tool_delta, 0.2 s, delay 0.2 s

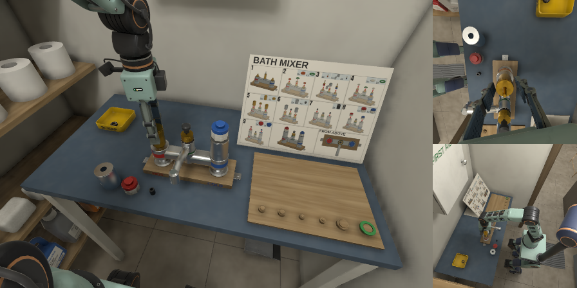R -162 378 424, 0 100 0, -8 0 100, 54. Base. Camera 528, 1 71 70, 100 -2 0

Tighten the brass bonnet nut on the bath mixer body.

R500500500500500390500 B500500500
